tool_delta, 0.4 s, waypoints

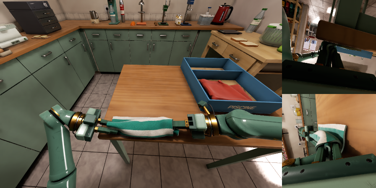R 111 356 173, -89 41 19, 45 87 19, 17. L -105 371 167, 94 34 -4, 3 2 100, 16. Base. Head 3 46. Camera 396, 0 72 70, 100 0 0

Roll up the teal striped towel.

R501502485502500492499 L501500500501500500493 B500500500
